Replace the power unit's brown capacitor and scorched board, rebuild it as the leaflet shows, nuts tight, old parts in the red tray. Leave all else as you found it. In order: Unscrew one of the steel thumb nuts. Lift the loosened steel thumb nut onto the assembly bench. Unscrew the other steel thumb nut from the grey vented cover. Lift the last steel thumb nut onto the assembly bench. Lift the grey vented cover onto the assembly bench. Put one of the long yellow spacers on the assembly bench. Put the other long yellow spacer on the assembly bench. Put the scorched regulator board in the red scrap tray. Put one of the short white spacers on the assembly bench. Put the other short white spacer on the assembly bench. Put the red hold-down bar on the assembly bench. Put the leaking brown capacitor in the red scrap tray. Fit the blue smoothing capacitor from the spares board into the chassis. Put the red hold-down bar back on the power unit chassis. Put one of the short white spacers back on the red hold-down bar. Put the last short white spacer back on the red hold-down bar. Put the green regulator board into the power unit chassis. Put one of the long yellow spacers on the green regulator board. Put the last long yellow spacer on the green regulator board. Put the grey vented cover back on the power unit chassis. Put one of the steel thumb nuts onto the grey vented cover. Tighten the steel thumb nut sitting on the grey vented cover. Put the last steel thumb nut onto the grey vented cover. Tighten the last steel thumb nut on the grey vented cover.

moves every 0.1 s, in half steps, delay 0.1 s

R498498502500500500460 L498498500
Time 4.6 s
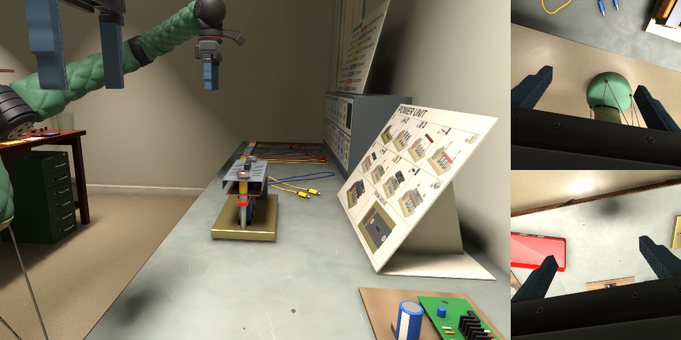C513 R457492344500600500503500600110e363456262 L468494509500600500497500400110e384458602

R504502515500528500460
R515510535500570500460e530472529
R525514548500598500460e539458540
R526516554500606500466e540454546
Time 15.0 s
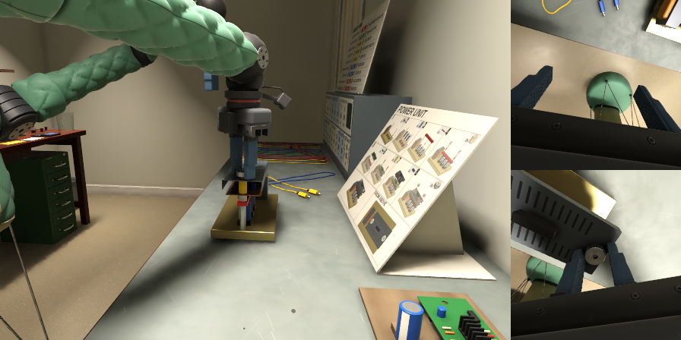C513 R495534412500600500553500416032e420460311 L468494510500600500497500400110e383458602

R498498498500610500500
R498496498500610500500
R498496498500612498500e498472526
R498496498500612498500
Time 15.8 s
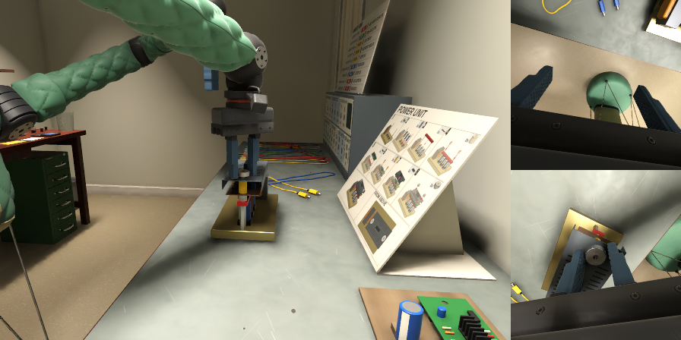C513 R495534412500600500408500462032e415442320 L468494510500600500497500400110e383458602

R498498498500604500500e496468540
R498498498500566500500
R498496498500526500500
hold
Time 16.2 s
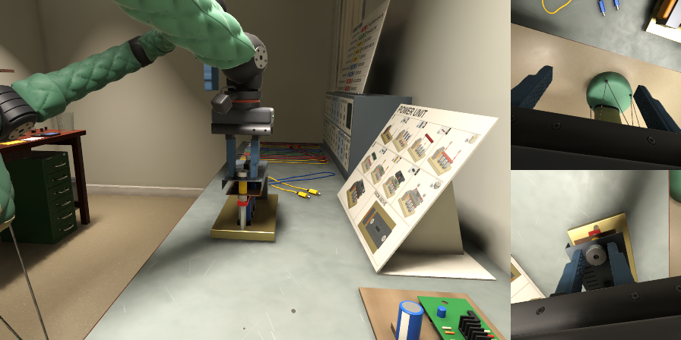C513 R495534412500600500402500519032e413436324 L468494510500600500497500400110e384458602

hold
hold
R496500499500500500490
hold
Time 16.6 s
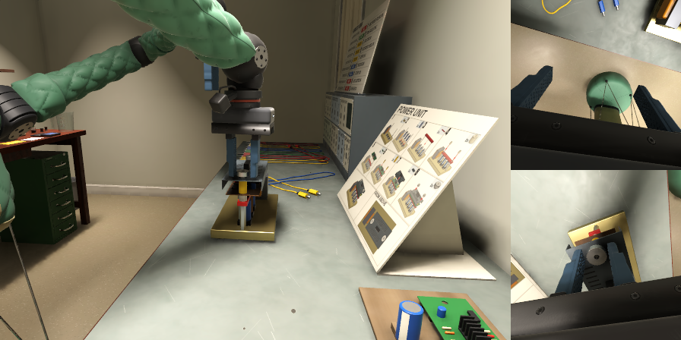C513 R495534412500600500402500521032e413436324 L468494510500600500497500400110e384458602

hold
hold
hold
hold
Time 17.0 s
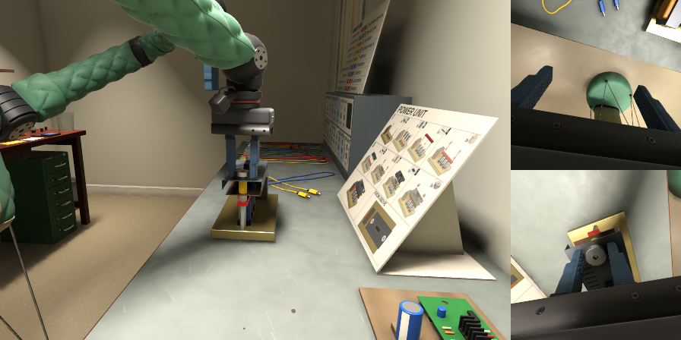C513 R495534412500600500402500521026e413436324 L468494510500600500497500400110e383458602

R498496498500492498500
R498496498500454498500
R498496498500414500496
R498496498500394500500
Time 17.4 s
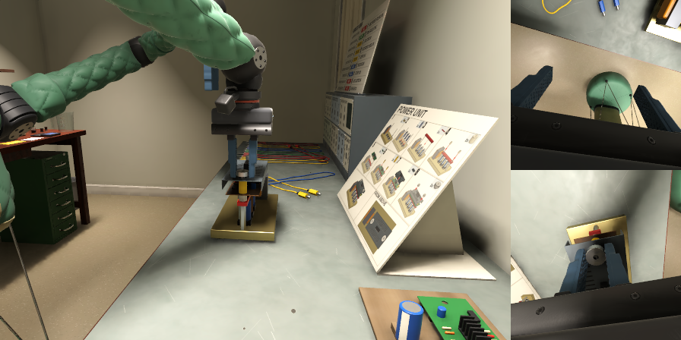C513 R495534412501600500400501500025e413437323 L468494510500600500497500400110e384458602

R498496498500388500500e525554479
R498496498502386500500
R498496498500388500500
R498496498500390500500e522544491
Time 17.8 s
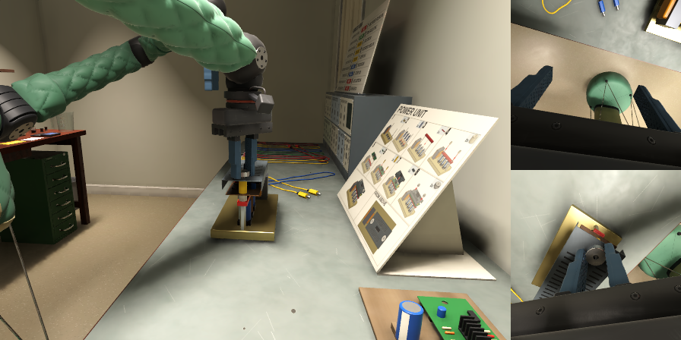C513 R495534412500600500432500427024e416447316 L468494510500600500497500400110e383458602

R498496498500388500500
R498496498500386500500
R498496498500390500500e519542495
R498496498500388500500
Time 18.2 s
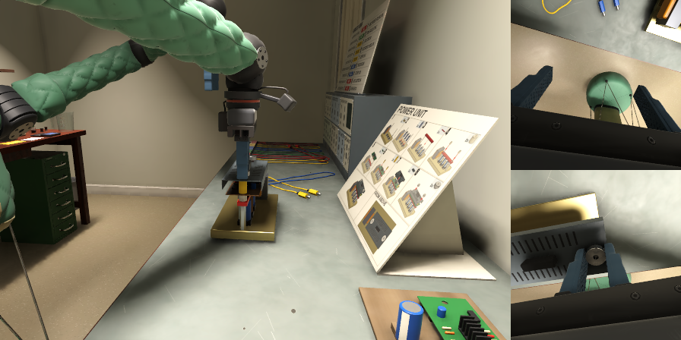C513 R495534412500600500516500401024e419456312 L468494510500600500497500400110e383458602

R498496498500386500500
R498496498500386500500e519544497
R498496498500388500500
R498496498500388500500e516536500
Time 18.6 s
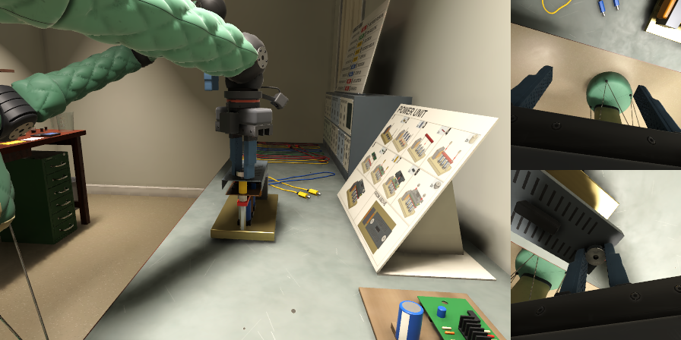C513 R495534412500600499577499437024e421462310 L468494510500600500497500400110e383458602

R498496498500388500500
R498496498500388500500e514532502
R498496498500388500500
R498496498500388500500
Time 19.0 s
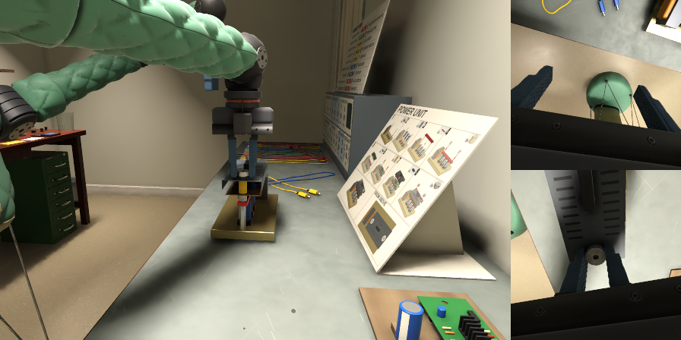C513 R495534412501600500599500514024e422468308 L468494510500600500497500400110e383458602

R498496498500390500500e514530504
R498496498500388500500
R498496498500386500500
R498496498498386500500e511524506
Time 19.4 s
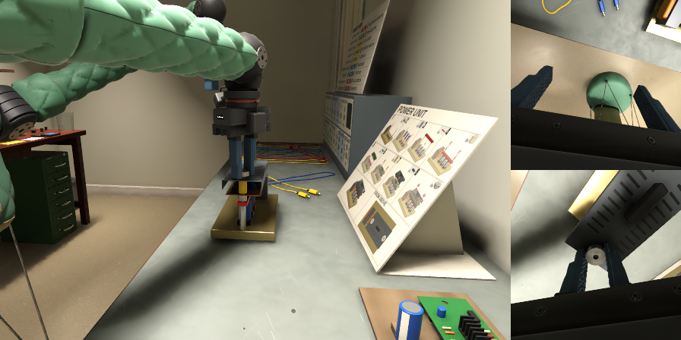C513 R495534412501600500558500581024e424473307 L468494510500600500497500400110e383458602

R498496498498388500500
R498496498500388500500
R498496498500398500510e513528508
R498496498500434500508
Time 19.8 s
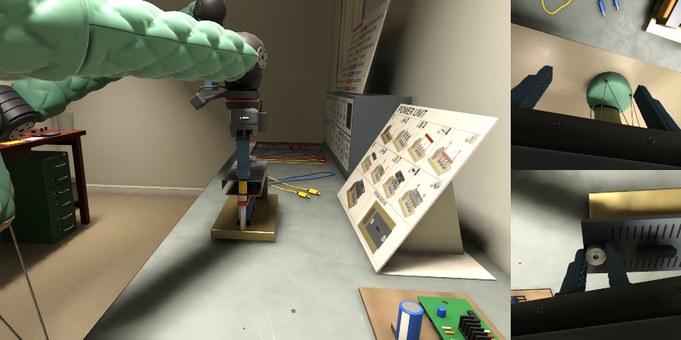C513 R495534412500600500480500598024e425478306 L468494510500600500497500400110e383458602

R498496498500476500500
hold
R496498499500508500500
R498498500500546500500
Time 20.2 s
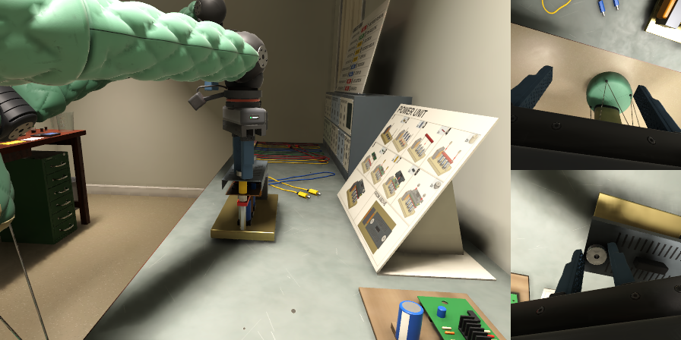C513 R495534412500600500462500592032e425480306 L468494510500600500497500400110e383458602

R498498498500586500500e504488513
R498498498500608500500
R496496497500612500500
R496496499500610500500e502482512
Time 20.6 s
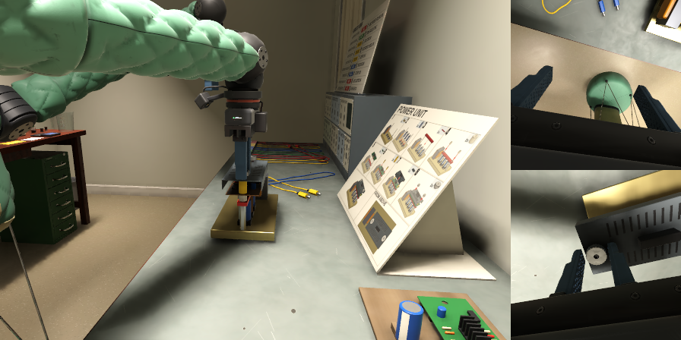C513 R495534412500600500523500597032e424477306 L468494510500600500497500400110e383458602

R498498498500612500500
R498496498500612498500
R498498500500610498500e502482514
R498496500500612500500
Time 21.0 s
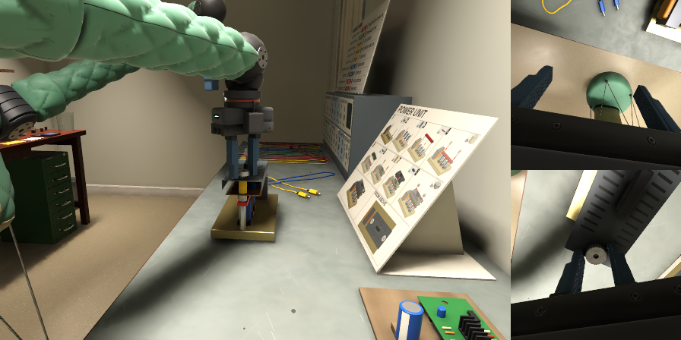C513 R495534412500600499586500550032e423472307 L468494510500600500497500400110e383458602

R498496498500614500500
R498498498500612500500e500482512
R496498497502610498500
R496494497500612498500e500476516
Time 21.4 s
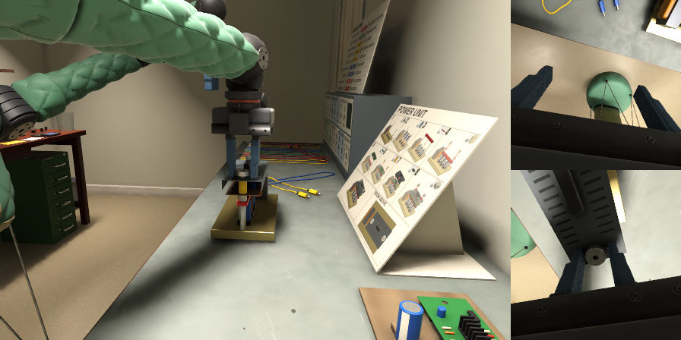C513 R495534412500600499596500471032e422467309 L468494510500600500497500400110e383458602

R498496498500612500500
R498496500500612500500e501476520
R498498500500612500500
R498496500500614500500e499472522
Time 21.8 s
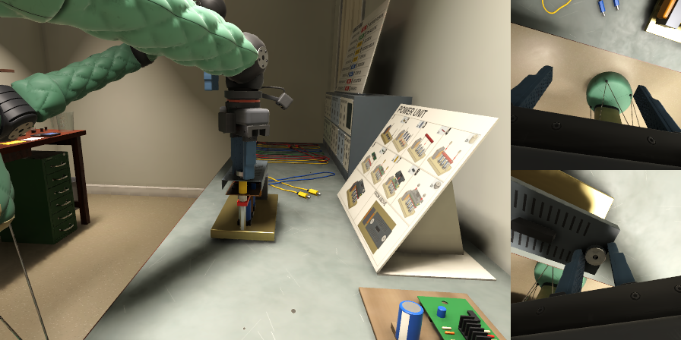C513 R495534412500600500544500410032e420460311 L468494510500600500497500400110e383458602

R498498498500610498500
R498496498500612498500
R496496497500612500500e498472524
R496496497500614500500
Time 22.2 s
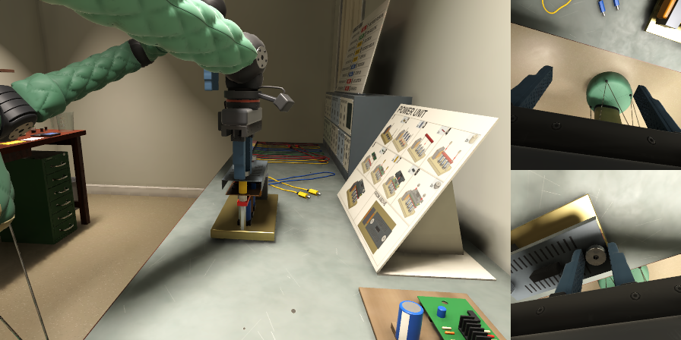C513 R495534412500600500465500406032e418453313 L468494510500600500497500400110e383458602

R498496498500612500500
R498498498500610500500e499470532
R498498498500614498500
R498496500500614498500
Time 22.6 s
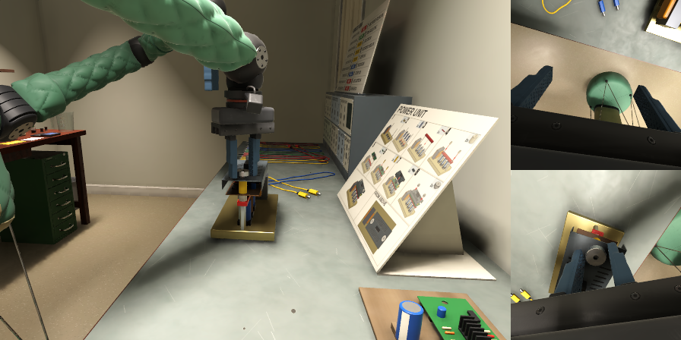C513 R495534412500600500407500462032e416445318 L468494510500600500497500400110e383458602

R498496498502604500500e498468538
R498496498500564500500
R498498498500526500500
R496498497
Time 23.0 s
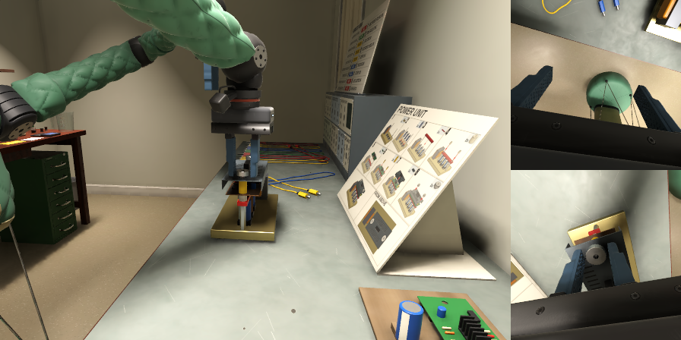C513 R495534412501600500402501521032e413436324 L468494510500600500497500400110e384458602

hold
R498496498500500500489
hold
hold
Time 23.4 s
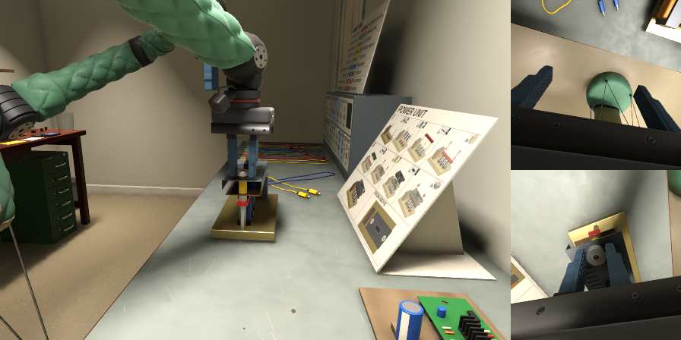C513 R495534412500600500402500522025e413436323 L468494510500600500497500400110e384458602

hold
R498496500500492500500
R498496500500454500500
R498496500500412500500
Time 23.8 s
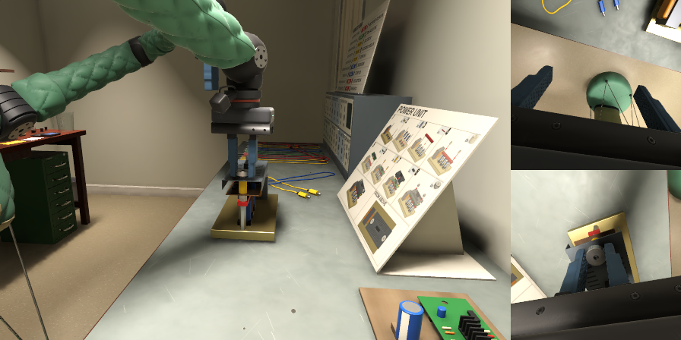C513 R495534412500600500401500517024e413436323 L468494510500600500497500400110e384458602

R498496500502390500500
R498496500502386500500
R496496499500386500500e523552483
R496496499500386498500
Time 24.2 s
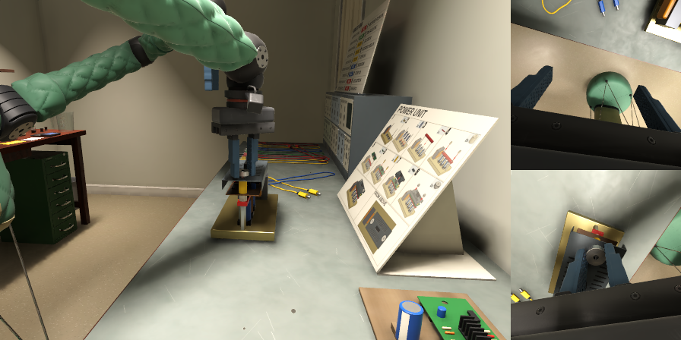C513 R495534412500600500424500435024e417447317 L468494510500600500497500400110e383458602

R496496499502386500500
R496496499502386500500e522548489
R496496499500388500500
R496496499500390500500
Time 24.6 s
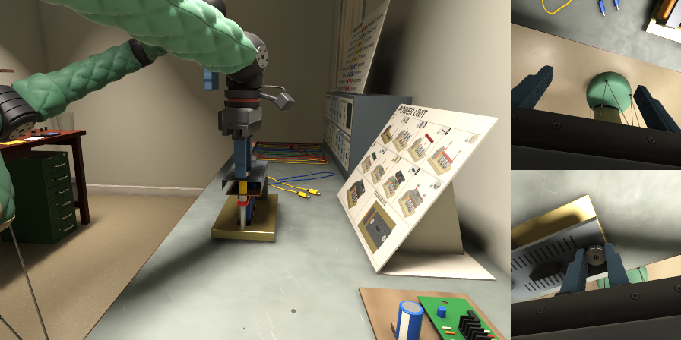C513 R495534412500600499497499400024e419455313 L468494510500600500497500400110e383458602

R496498497502388500500e519544495
R496498497502386502500
R496498497500386500500
R496498497500388500500e516540498
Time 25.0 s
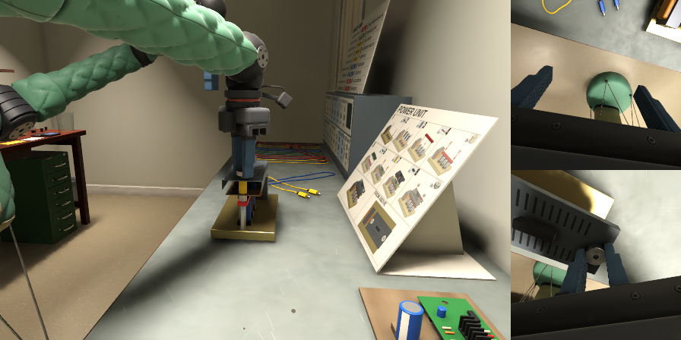C513 R495533412500600500563500422024e420460310 L468494510500600500497500400110e383458602

R496498497500388500500
R496498497500390502500
R496498497500388502500e516536502
R496498497500388500500
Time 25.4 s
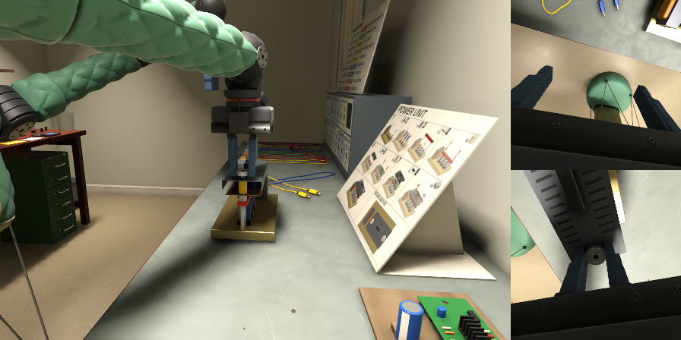C513 R495533412500600499600500493024e422467308 L468494510500600500497500400110e383458602

R498496498500390500500
R498496498500388502500e514532504
R498496498500388500500
R498498498500388500500e512528504
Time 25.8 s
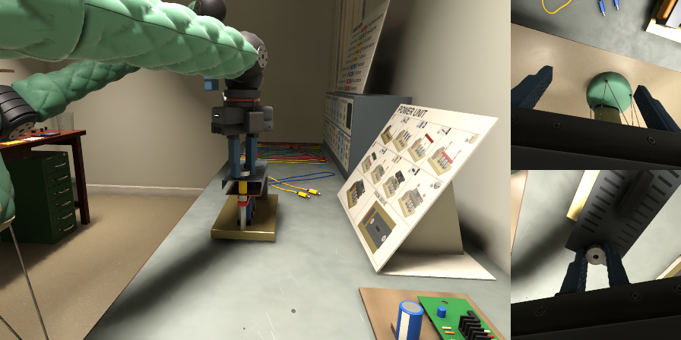C513 R495533412500600500573500568024e423472307 L468494510500600500497500400110e383458602

R498498498500388500500
R498498498500386500500
R498498498500388500500e513526508
R498496498500396500508
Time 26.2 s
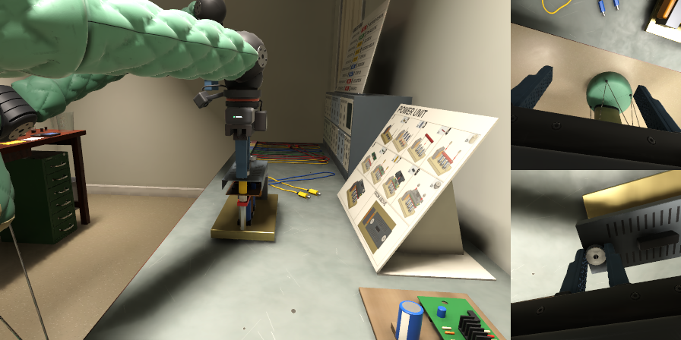C513 R495533412500600500500500600024e424478306 L468494510500600500497500400110e383458602

R498498498498434500500
R498498498500474500500
hold
R496496497500508500500
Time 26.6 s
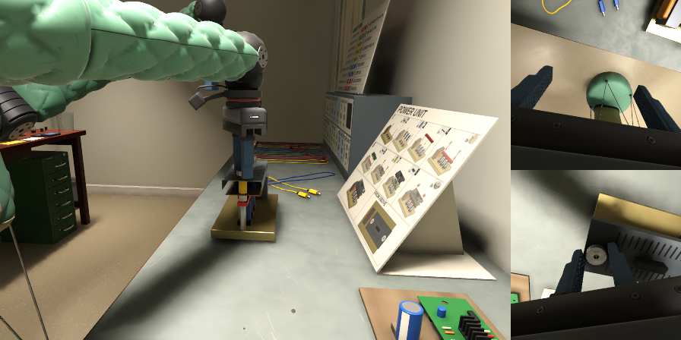C513 R495533412500600500461500592032e425480306 L468494510500600500497500400110e383458602

R496496497500546500500
R498496500500586500500e504488513
R498498500500606500500
R498496498500612500500
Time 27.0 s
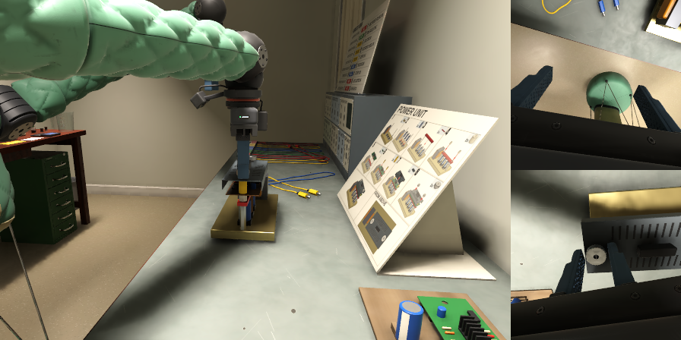C513 R495533412500600500503500600032e425478306 L468494510500600500497500400110e383458602

R498496498500612498500e502484512
R498496498500614498500
R496498499500612500500e502482512
R496498497502612500500
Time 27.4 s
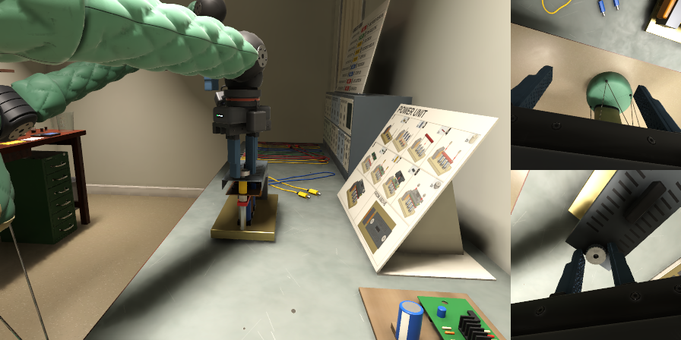C513 R495533412500600499574500567032e424473307 L468494510500600500497500400110e383458602

R498496498500612500500e502482514
R498498498500612500500
R498496500500610498500e502480516
R498498498500612498500
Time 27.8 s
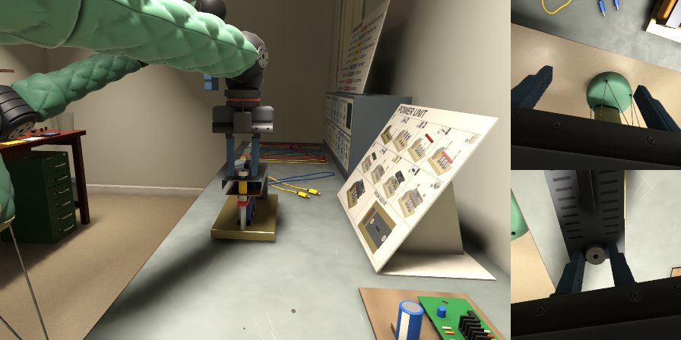C513 R495534412500600499600500491032e423468308 L468494510500600500497500400110e383458602

R498494498500612500500e502478516
R498498498502610500500
R498496498500612500500e499476518
R496498497500614500500
